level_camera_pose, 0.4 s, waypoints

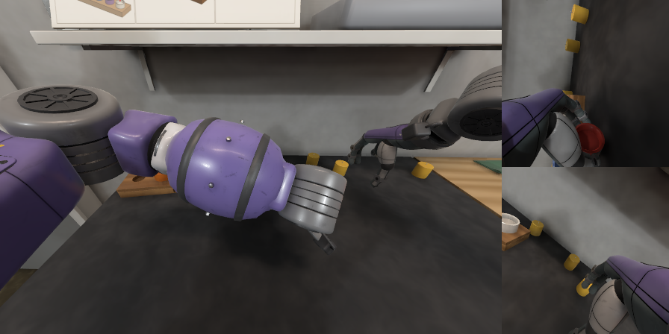R 275 238 329, 0 100 8, -8 -8 99, 65, tips 15 6 124, 24 87 125, 6 86 125, -10 41 66. L 14 307 295, -60 74 29, -44 0 -90, 43, tips 15 -17 124, 24 -74 125, 6 -76 125, -10 -41 62. Base. Head 0 35. Camera 335, 0 57 82, 100 0 0
R569560332500600508492492599065t500500500i500500500m500500500r500500500 L504577324440574529456500410043t500500500i500500500m500500500r500500500 B500500500 E500500

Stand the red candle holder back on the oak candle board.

Ri500499500 L504575324440574529456500410028t501478495i499511498m500512497r500500496
